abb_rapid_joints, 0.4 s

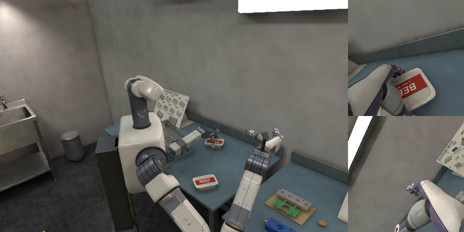R joints 36 41 -8 120 -98 51 -93, 534 -133 508, 4 100 6, 99 -3 -13, 96, tips 15 -12 123, 21 106 124, 4 106 125, -13 107 122, -28 104 102. L joints 13 22 25 77 -4 -52 43, 559 606 29, 31 3 -95, -45 -87 -18, 96, tips 15 19 119, 21 -112 121, 4 -113 121, -12 -113 118, -27 -109 99. Torso joints 842. Base. Camera 78 -978 1013, 11 91 -41, 98 -15 -9
T_ROB_R: MoveAbsJ [35.7,41.2,-8.2,119.7,-98.0,50.8,-93.1], vmax, fine, tool0;
T_ROB_R: g_MoveTo 96.0;
T_ROB_R: Set_thumb [14.9,-12.1,123.1];
T_ROB_R: Set_index [21.1,105.7,124.2];
T_ROB_R: Set_middle [3.9,106.3,125.3];
T_ROB_R: Set_ring [-12.6,106.7,121.6];
T_ROB_R: Set_little [-28.1,104.4,102.2];
T_ROB_L: MoveAbsJ [13.3,22.1,24.9,76.8,-4.1,-52.0,43.4], vmax, fine, tool0;
T_ROB_L: g_MoveTo 96.0;
T_ROB_L: Set_thumb [15.4,19.2,119.2];
T_ROB_L: Set_index [21.1,-112.1,120.7];
T_ROB_L: Set_middle [4.1,-112.9,121.3];
T_ROB_L: Set_ring [-12.4,-113.3,117.9];
T_ROB_L: Set_little [-27.5,-108.7,99.3];
Set_torso [842.5];
Set_base [0.0,0.0,0.0];

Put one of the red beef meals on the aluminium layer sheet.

T_ROB_L: MoveAbsJ [13.3,22.0,24.9,76.4,-4.4,-51.6,43.6], vmax, fine, tool0;
T_ROB_L: Set_thumb [15.4,15.5,120.4];
T_ROB_L: Set_index [21.1,-107.8,122.5];
T_ROB_L: Set_middle [4.1,-108.8,123.7];
T_ROB_L: Set_ring [-12.3,-107.1,121.6];
T_ROB_L: Set_little [-28.0,-102.7,103.3];
Set_base [0.0,0.1,0.0];
